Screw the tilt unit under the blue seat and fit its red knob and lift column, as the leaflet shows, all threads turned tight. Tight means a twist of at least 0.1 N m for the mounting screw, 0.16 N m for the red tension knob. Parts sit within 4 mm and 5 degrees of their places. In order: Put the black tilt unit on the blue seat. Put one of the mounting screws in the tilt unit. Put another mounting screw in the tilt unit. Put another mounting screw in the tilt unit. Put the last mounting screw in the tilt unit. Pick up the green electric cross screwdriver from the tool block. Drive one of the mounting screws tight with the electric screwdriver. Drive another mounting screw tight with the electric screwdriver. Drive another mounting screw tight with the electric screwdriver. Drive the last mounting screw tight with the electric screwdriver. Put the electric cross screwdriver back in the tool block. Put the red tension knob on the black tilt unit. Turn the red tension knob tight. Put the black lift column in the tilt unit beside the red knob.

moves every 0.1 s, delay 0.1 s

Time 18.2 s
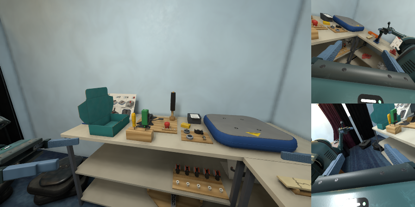C513 R582547297407506536536519591110e627544203 L444546310594507533533484407110e385600245 E495513

hold
L500496500
L500490500
L500479500
L500467500
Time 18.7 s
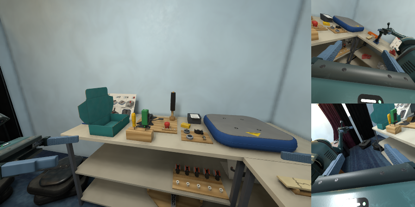C513 R582547297407506536536519591110e627544203 L444541310594507533533484407110e383597247 E495513

L500460500
L500458499
L500465500
L500476500
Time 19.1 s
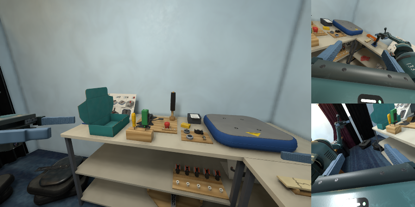C513 R582547297407506536536519591110e627544203 L444526310594508533533485407110e379587253 E495513

L500488500
hold
L500499500
hold
L500500500
R500498500 L500499500
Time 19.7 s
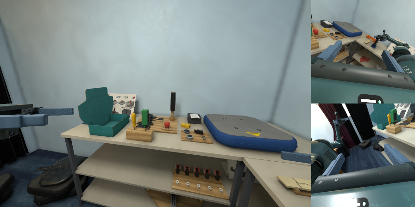C513 R582547297407506536536519591110e627544203 L444521310594507533533484407110e377582256 E495513

R500494500e500494500 L500494500e501495501
R500488500e500487500 L500488500e501488501
R500483500e500482500 L500483500e500483500
R500479500e500481500 L500479500e500479501
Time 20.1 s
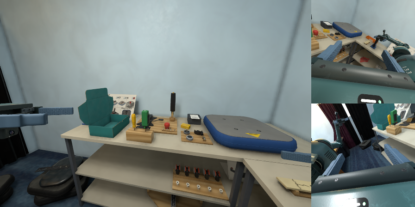C513 R582547297407506536536519591110e627544203 L444521310594507533533484407110e378582257 E495513

R500474500e500479500 L500474500e499475502
R500476500e500479500 L500477500e499477501
R500480500e500480500 L500480500e500480501
R500482500e500482500 L500482500e501482500
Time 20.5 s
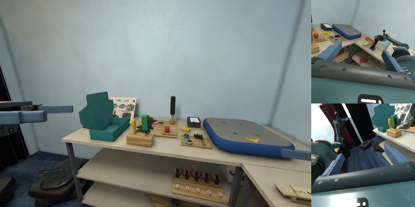C513 R582546297407506536536519591110e627544203 L444520310594507533533484407110e377580257 E495513

R500480500e500480500 L500479500e500479500
R500480500e500479500 L500480500e500479500
R500480500e500480500 L500480500e500480500
R500480500e500480500 L500480500e500480500
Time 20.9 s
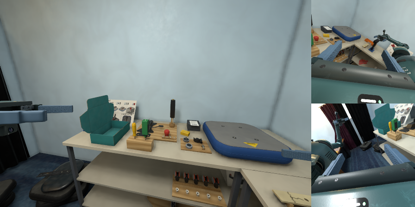C513 R582546297407506536536519591110e627544203 L444520310594507533533484407110e377580257 E495513

R500481500e500480500 L500481500e500480500
R500481500e500481500 L500481500e500481500
R500481500e500481500 L500481500e500481500
R500481500e500481500 L500481500e500481500
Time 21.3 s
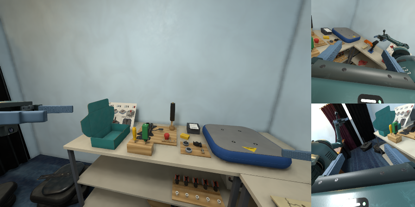C513 R582546297407506536536519591110e627544203 L444519310594507533533484407110e377580257 E495513

R500482500e500481500 L500482500e500482500
R500482500e500482500 L500483500e500482500
R500482500e500483500 L500482500e500482500
R500483500e500482500 L500483500e501482500
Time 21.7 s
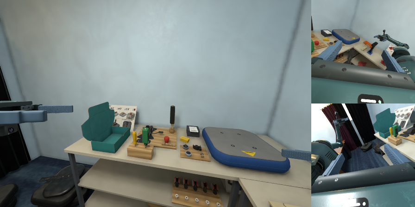C513 R582545297407506536536519591110e627544203 L444519310594507533533484407110e377580257 E495513

R500485500e500481500 L500485500e501484498
R500489500e500484500 L500489500e501488497
Re500492500
hold
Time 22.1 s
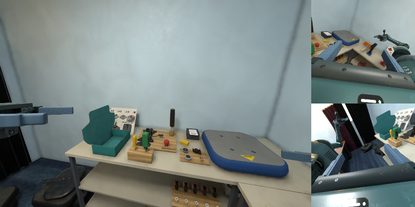C513 R582547297407506536536519591110e627544203 L444521310594507533534485407110e378582257 E495513

hold
hold
R500499500
hold
B504499503
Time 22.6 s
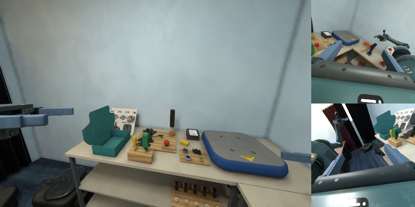C513 R582547297407506536536519591110e627544203 L444521310594507533533484407110e378582257 E495513

B512497509
B523495516
B533493523
B542492530
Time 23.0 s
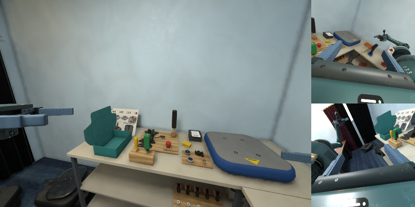C513 R582547297407506536536519591110e627544203 L444521310594507533534485407110e378582257 E495513

B550491536
B556490540
B560489544
B564488546
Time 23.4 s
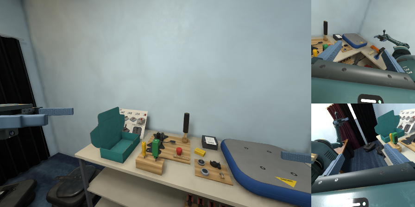C513 R582547297407506536536519591110e627544203 L444521310594507533534485407110e378582257 E495513

B565488547
B565488547
B564489546
B560489544
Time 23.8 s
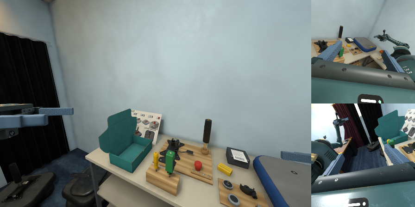C513 R582547297407506536536519591110e627544203 L444521310594507533534484407110e378582256 E495513

B555490540
B548491535
B541492530
B532493524
